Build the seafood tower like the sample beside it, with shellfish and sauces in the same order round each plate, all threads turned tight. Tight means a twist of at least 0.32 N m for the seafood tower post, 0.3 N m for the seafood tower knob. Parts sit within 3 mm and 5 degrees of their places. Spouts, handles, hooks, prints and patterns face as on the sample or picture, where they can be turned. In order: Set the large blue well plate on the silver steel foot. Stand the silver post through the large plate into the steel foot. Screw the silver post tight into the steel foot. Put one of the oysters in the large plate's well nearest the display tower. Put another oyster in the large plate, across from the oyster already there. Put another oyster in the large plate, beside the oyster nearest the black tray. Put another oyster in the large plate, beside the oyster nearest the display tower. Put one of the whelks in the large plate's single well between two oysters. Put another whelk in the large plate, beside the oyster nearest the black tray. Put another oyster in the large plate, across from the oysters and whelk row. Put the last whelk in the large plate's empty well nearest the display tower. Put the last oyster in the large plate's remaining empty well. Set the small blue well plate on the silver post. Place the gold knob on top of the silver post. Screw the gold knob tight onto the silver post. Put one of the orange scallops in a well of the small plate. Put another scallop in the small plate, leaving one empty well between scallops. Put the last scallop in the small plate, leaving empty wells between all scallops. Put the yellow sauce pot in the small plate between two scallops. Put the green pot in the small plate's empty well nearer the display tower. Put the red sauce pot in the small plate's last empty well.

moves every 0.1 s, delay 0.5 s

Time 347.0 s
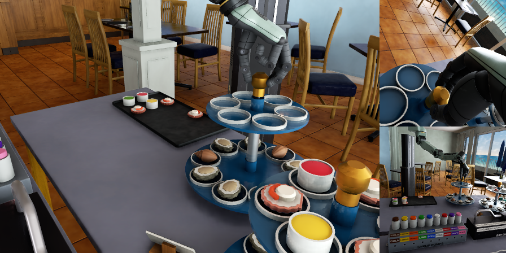C525 R542555433500600500595500470032t520529648i531580650m508580650r486552568e548499515

R499500500500534500500
R499501500500537500500
R500501500499538500500
R500500500499538500500
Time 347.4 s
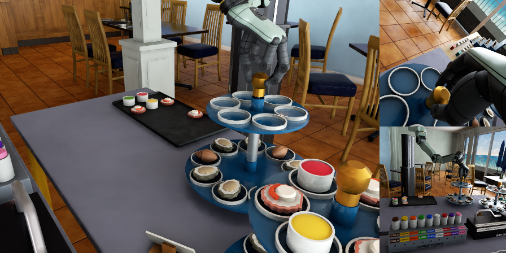C525 R542555433500600500583500444030t519530648i530580650m507579649r486551568e551513522

R500500500500538500500
R500501500500538501500
R500500500500538501500
R500501500500539500500
